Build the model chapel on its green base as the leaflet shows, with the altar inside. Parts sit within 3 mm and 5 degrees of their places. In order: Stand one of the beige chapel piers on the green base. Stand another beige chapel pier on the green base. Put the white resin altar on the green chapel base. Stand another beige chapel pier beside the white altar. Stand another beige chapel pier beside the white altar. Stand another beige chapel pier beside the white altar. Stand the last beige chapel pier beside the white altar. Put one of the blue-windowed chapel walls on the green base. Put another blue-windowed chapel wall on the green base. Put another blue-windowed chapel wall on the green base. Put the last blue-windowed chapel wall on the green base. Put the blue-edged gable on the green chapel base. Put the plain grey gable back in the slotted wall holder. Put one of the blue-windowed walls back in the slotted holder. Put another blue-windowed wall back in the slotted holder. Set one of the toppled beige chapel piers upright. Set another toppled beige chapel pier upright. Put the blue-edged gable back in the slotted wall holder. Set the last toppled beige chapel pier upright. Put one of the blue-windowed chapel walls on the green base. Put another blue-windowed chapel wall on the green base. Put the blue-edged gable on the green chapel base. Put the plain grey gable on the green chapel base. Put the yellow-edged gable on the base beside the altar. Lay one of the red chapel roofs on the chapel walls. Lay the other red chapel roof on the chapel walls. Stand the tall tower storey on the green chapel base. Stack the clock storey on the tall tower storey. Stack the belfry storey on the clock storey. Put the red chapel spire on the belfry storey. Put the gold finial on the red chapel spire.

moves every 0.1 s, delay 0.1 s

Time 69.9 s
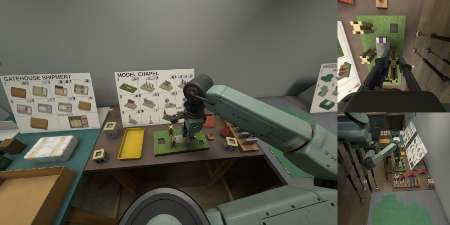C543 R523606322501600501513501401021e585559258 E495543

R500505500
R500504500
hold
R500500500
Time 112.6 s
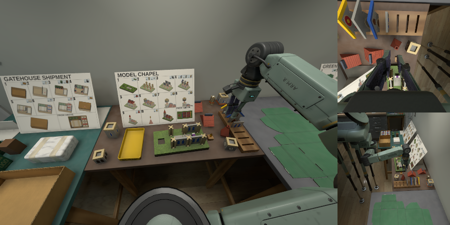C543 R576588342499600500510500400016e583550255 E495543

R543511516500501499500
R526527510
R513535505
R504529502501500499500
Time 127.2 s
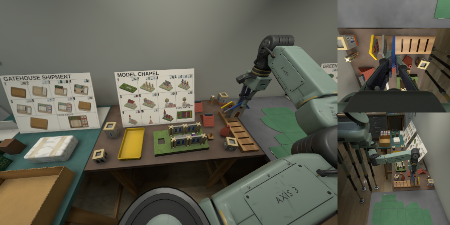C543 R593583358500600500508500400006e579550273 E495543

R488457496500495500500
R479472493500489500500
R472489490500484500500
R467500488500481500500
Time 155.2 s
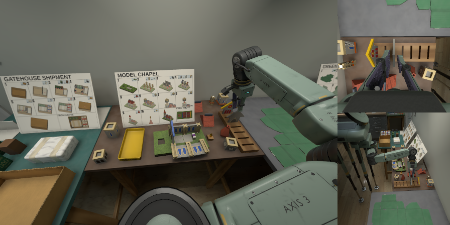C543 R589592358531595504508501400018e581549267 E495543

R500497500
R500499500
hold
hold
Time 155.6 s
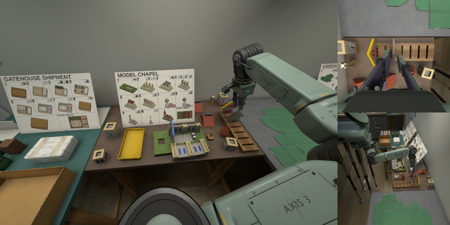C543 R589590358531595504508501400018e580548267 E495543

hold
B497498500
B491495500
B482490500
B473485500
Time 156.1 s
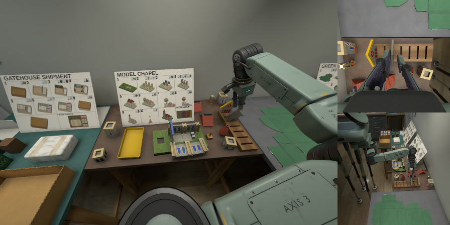C543 R589590357531595503508501400018e580548267 E495543

B464480500
B456475500
B450471500
B445468500
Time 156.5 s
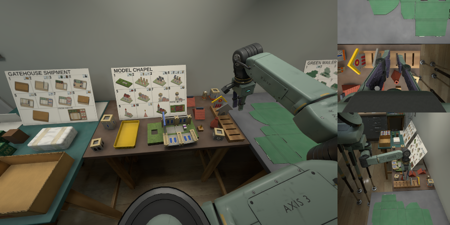C543 R589590358531595503508501400018e579548269 E495543

B441466500
B438465500
B438466500
B439466500
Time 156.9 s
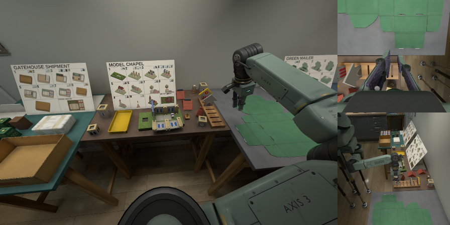C543 R589590358531595503508501400018e578548270 E495543

B442467500
B446469500
B452473499
B460478499
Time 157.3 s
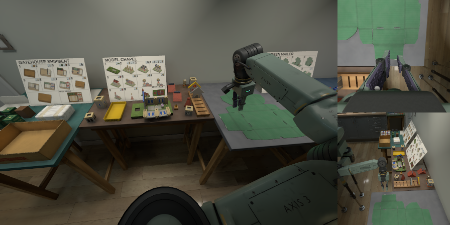C543 R589590358531595504508501400018e578548270 E495543

B468482500
B476486500
B485491500
hold
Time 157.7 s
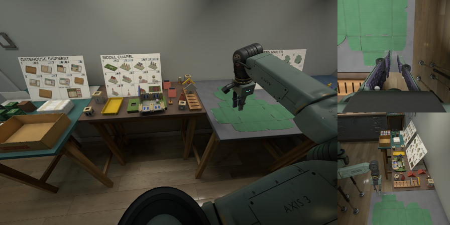C543 R589590358531595504508501400018e579548268 E495543

hold
hold
hold
hold
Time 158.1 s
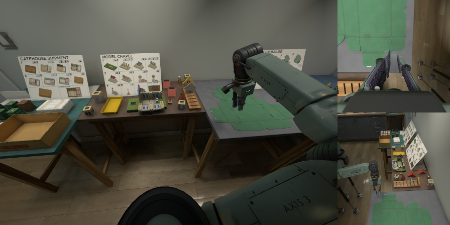C543 R589590358531595504508501400018e580548267 E495543

hold
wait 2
R498501501501500501500
R493503504502500503500
R487506508504500505500e500500499
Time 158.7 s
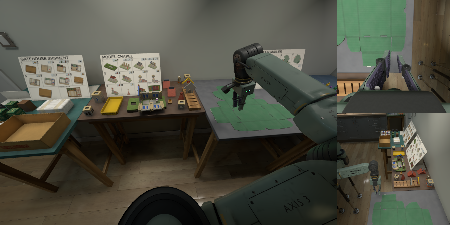C543 R589590358531595504508502400018e580548267 E495543

R479508512507501508500e500498497
R471509515509502511500e500497496
R463511518511502515500e502501495
R456510520513504519500e502502494
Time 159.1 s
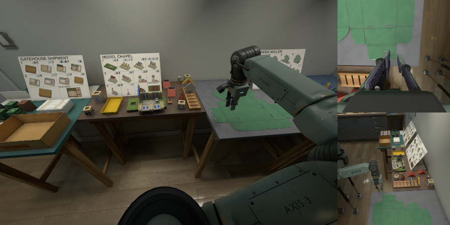C543 R581594362520597512506511401018e580548266 E495543

R448508520514506523500e502501493
R441503520513508526500e502501493
R435498521513510531500e503502493
R433492520512512534500e503503492
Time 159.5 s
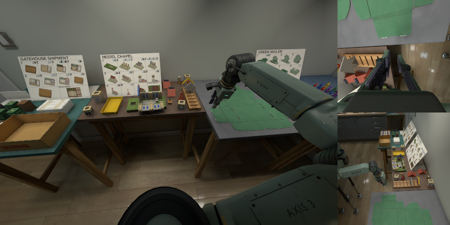C543 R560597371493595530491529405018e581548264 E495543

R433484518511515538500e503503490
R435476516508518541500e503503490
R441469516506521544500e504505490
R451465515503523546500e503503490
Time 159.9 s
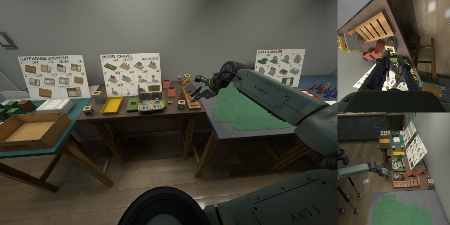C543 R533591379457576548456529415018e581548261 E495543

R463463514500524547500e503504490
R475463515497525548500e504506490
R487466515494526547500e504506491
R500472514492528547500e503505491
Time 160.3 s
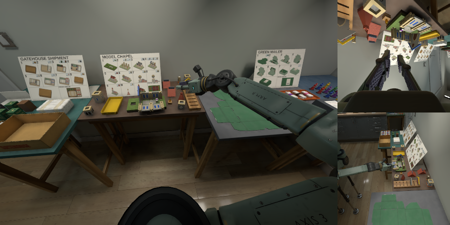C543 R516577385438540568423489437018e582549257 E495543

R511479512490528546500
R520489510490528543500
R526498508489527540500
R530507504488526536500
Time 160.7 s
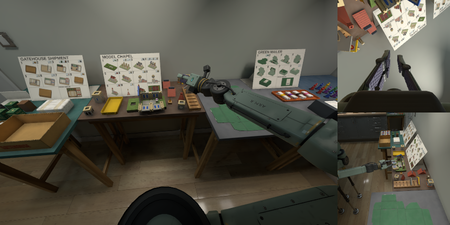C543 R520568390453514587431433473018e583550254 E495543

R532513501488525533500e501502494
R530518497489524529500
R529522494489523525500
R526523491491520521500
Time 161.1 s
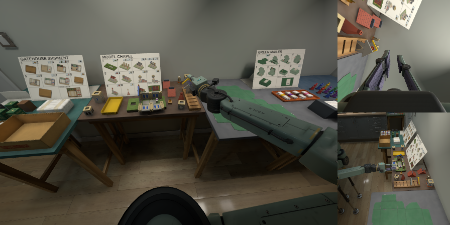C543 R532572391480513597467406506018e584551251 E495543

R522522490492517517500
R518520490493514514500
R513516492494511510500
R509510494496508507500
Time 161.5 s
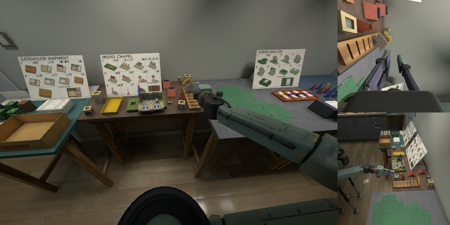C543 R542581387501522598497402522018e584552249 E495543

R505506497
R502502499499501501500
hold
hold
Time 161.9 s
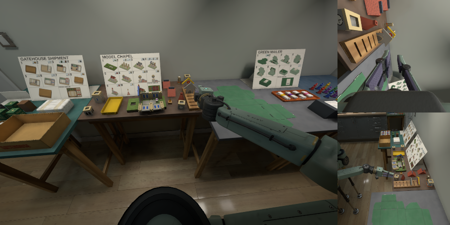C543 R544584385506525597505403525018e584552248 E495543

R495502499
R488505497502499500500
R477511494503497500500e506521505
R468517492505495500500e506530510
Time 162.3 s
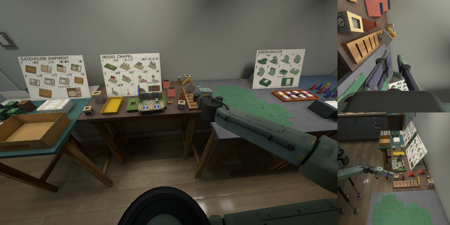C543 R542585385505525597504403525018e585554249 E495543

R459521490506494499500e507541514
R454524489507494500500e508548515
R451524488507493500500e504551518
R452524488507493500500
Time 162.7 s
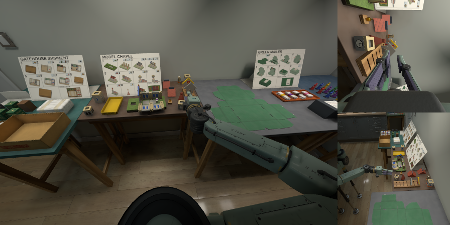C543 R526593381498517599502401517018e588569254 E495543

R450525488507493500500
R452525488507493499500
R453524489506493499500e490545520
R455524490506493500500e488541519
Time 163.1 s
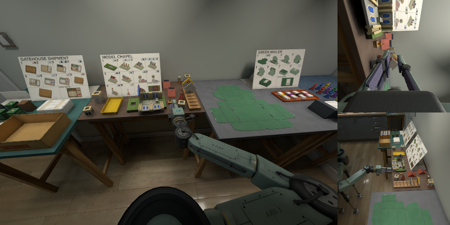C543 R506604376488507599501400507018e586591262 E495543

R460524495505495500500
R469523500503497500500
R477519502
R483515503500499500500
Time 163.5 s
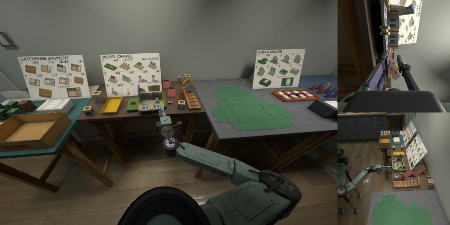C543 R490613373482500598500400500018e581607271 E495543

R490510503
R494507503
R497504502
R498502501
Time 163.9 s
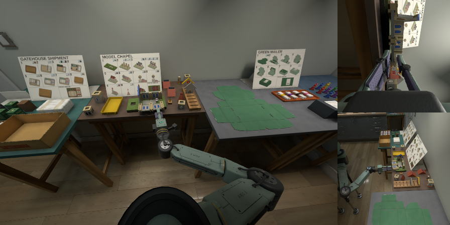C543 R485618375481500598500400500018e578612275 E495543

R499501500
R499501500
hold
hold
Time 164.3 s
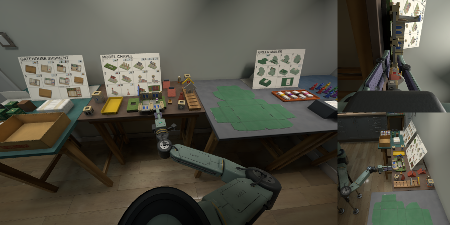C543 R484619375481500598500400500018e577613275 E495543

hold
R499500503
R498499506
R497499509
R497500510
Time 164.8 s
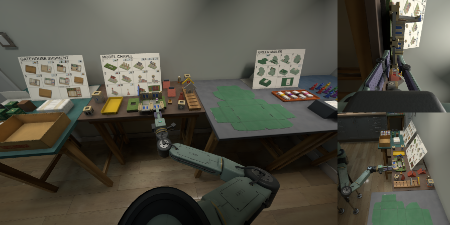C543 R484618377481500598500400500018e577613276 E495543

R497501511
R498500511501499500500
R498500510
R498500508500500500500
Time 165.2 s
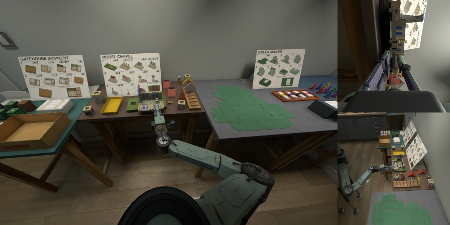C543 R483619381480499598500400499018e575613279 E495543

R498500506
hold
R500500501
R500500500500500500482
hold
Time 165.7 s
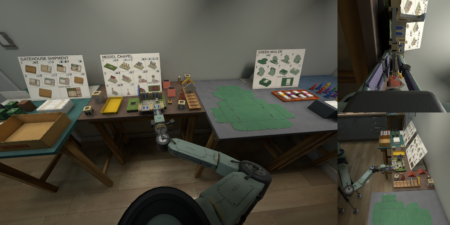C543 R482619383480500598500400500018e574613281 E495543

hold
hold
hold
hold
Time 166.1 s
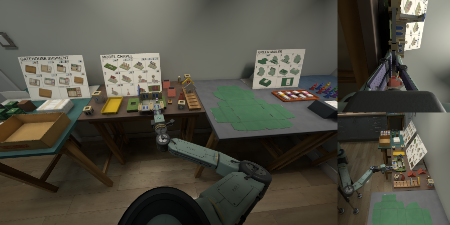C543 R482619383480500598500400500006e574613281 E495543

hold
hold
R500500501
R500499503
R500499504
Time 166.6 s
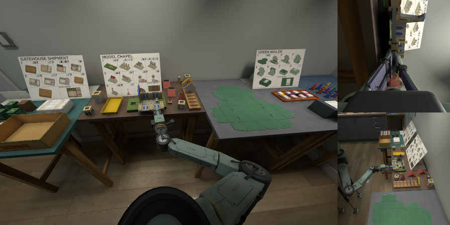C543 R482619383480500598500400500006e574613281 E495543

R499500504
R499500504
R500500504
Re499497503
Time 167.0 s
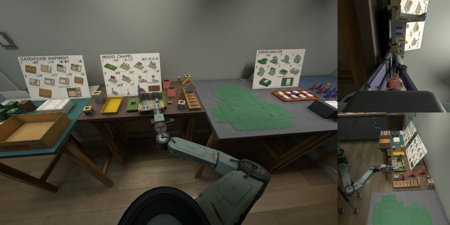C543 R482618385480500598500400500006e574613283 E495543

R501500501
R502500501
R503500501
R505500501
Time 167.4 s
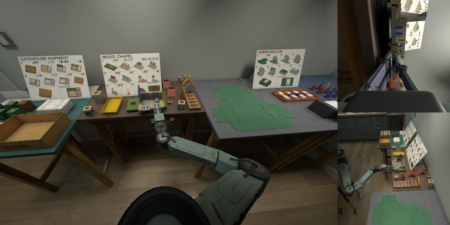C543 R482618386480500598500400500006e574612283 E495543

R506500501
R506500501
R504500500
R503500500
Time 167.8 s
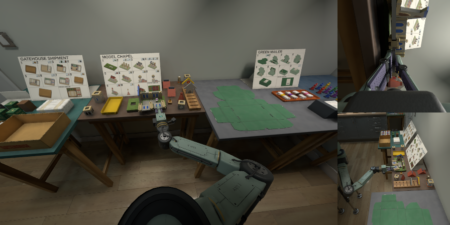C543 R484618386480500598500400500006e575611282 E495543

R503500500
hold
hold
R498500500
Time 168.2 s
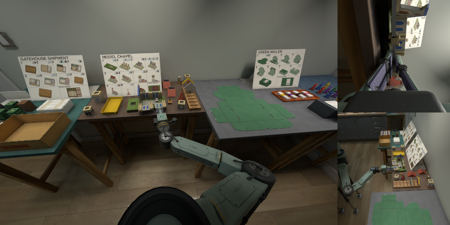C543 R485618386480500598500400500006e575611281 E495543

R497500500
R496500500
R497500499
R497500499
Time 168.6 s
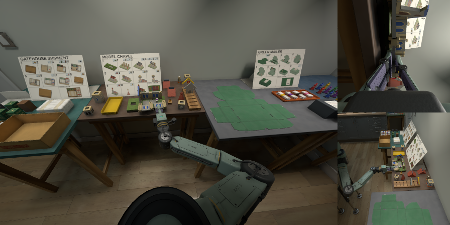C543 R485618386480500598500400500006e575611281 E495543

hold
R498500500
hold
hold
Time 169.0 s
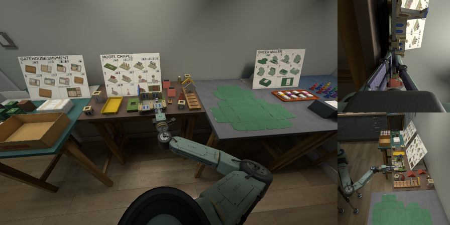C543 R484618386480500598500400500006e575612282 E495543

hold
R500494499
R500488498
R501482497
R501480496
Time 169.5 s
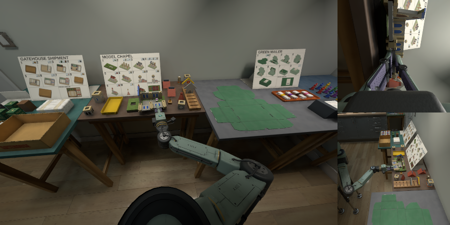C543 R483616386480500598500400500006e575610282 E495543

R503480497499500500500e506480502
R506481499496500500500
R513484502491500499500
R519485504486501498500
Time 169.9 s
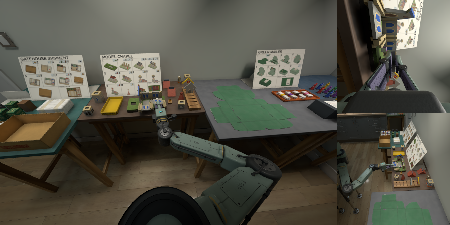C543 R485608384480502598500400502006e577602283 E495543

R523485506483501497500
R524485506481501497500
R525486506481501497500
R526487505481502497500
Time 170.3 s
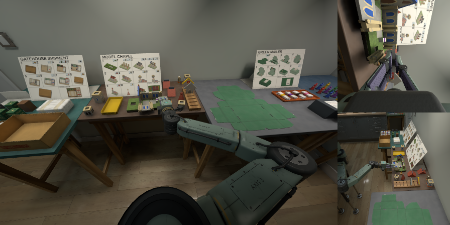C543 R494602387482525595497403525006e581578281 E495543

R527488506480502497500e490427485
R527489506480501497500e487442487
R526490506480501497500e489463492
R525493505481501498500e493483499
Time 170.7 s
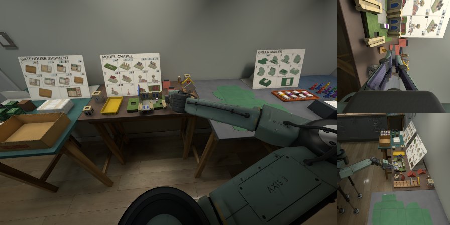C543 R505597389486551585493414550006e578550275 E495543

R524495505481502498500e498501507
R525497505480501497500e500513514
R524499505480501497500e499519520
R524500505481501497500e495514522
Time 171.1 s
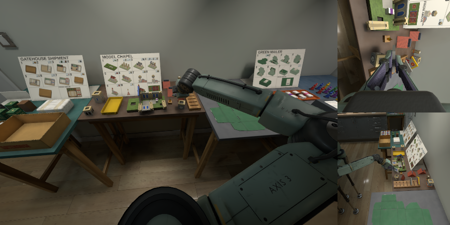C543 R515594391489573568492431572006e576548277 E495543

R524501504481501497500
R526502504480501497500
R526502505480502497500
R525501506481502496500
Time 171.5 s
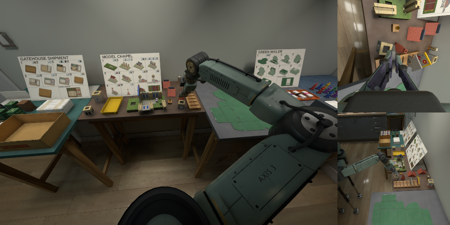C543 R526594393492589545490454588006e573551286 E495543

R525500505481501496500
R525501505481501496500e476495529
R524502505482501497500e474497530
R521504504483501497500e473500530
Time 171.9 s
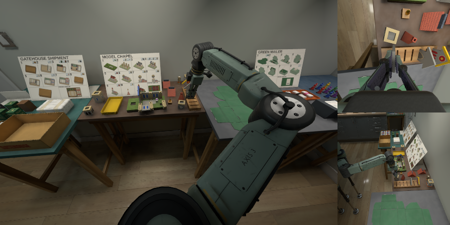C543 R536595395496598519490481598006e565550298 E495543

R516509503488501497500
R510512502493501497500
R506514501
R503512501
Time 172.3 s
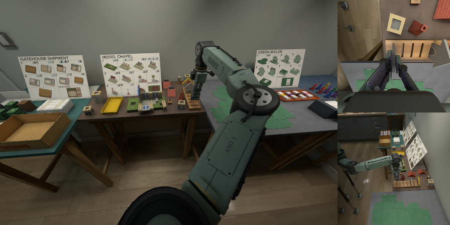C543 R543598396500600501491499600006e557551307 E495543

R501510500
R500506500
R500504500
R500503500
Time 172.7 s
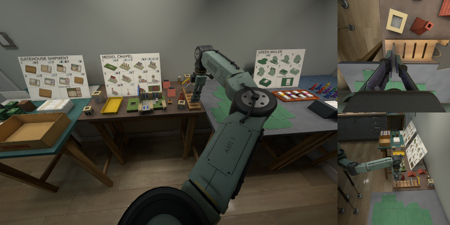C543 R543602396501600500491500600006e557553308 E495543

hold
R500501500
hold
hold
hold
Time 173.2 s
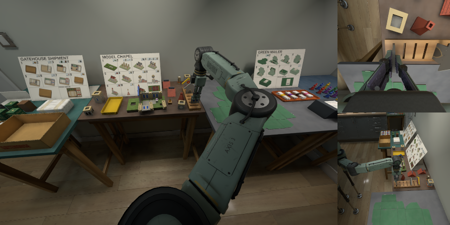C543 R544603396500600500491500600006e558554308 E495543

R500503500499500501500
R500507500
R501510500499501501500
R501510500500501501500
R501508500
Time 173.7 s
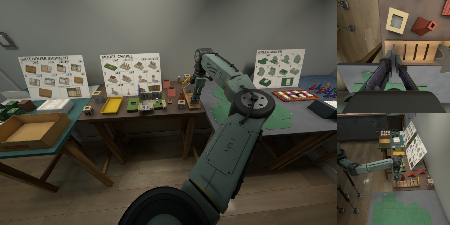C543 R544605396499600499492501600006e558555308 E495543

R500506501
R500505500
R500505500
R500507500500500500500
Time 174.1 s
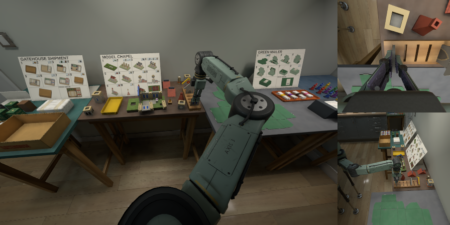C543 R544608397499600499492501600006e559557308 E495543

R500507500e500500500
R500508500
R500507500
hold
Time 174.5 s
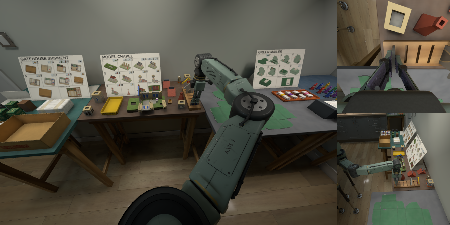C543 R544611396499600499492501600006e559557308 E495543

hold
R500501500500500500512
hold
hold
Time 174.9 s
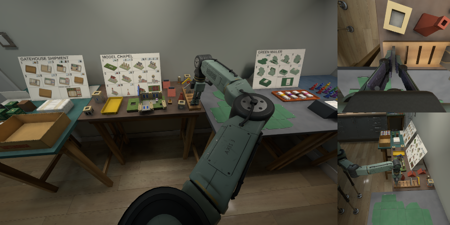C543 R544612397499600499492501600007e559558308 E495543

hold
R500499500
R500494500
R499487500
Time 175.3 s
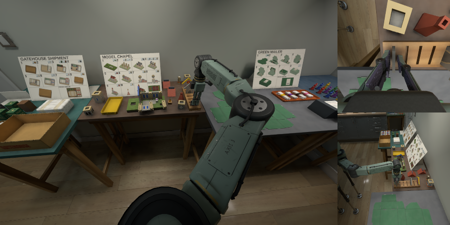C543 R544612397499600499492501600018e559558308 E495543

R496481499502500501500
R492479497505500501500
R484484492511500501500e518486475
R476491488516500501500
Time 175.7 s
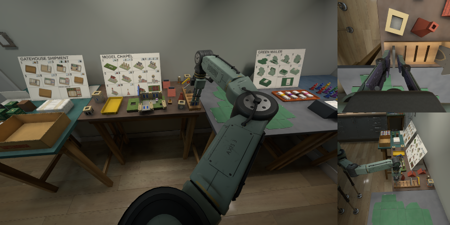C543 R542606396498600502492497600018e560555306 E495543

R471495486519500502500
R470496486520500502500
R469496486520500503500e522496464
R469495485520499503500
